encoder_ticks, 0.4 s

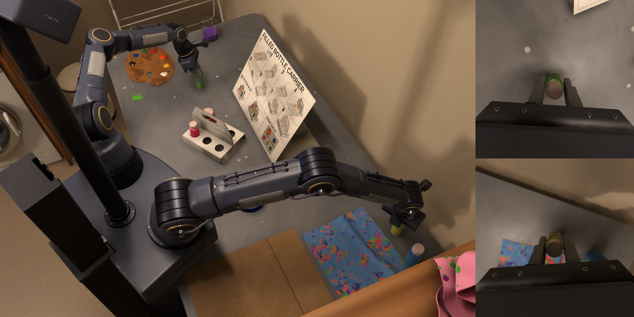R joints 35 63 -13 50 8 44 -46, 567 -572 65, 25 0 -97, -1 -100 0, 28. L joints 47 73 51 56 -61 60 -52, 611 396 65, 16 -19 -97, -77 -64 0, 31. Torso joints 589. Base. Camera -164 -715 1250, 39 46 -80, 70 -71 -8
2451,2768,1905,2614,2143,2543,1526,28,2584,2882,2623,2689,1351,2728,1460,31,589,0,0,2048

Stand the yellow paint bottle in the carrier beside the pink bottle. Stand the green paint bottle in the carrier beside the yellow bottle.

2451,2763,1906,2625,2143,2531,1523,25,2584,2883,2622,2687,1352,2729,1458,27,589,0,0,2048
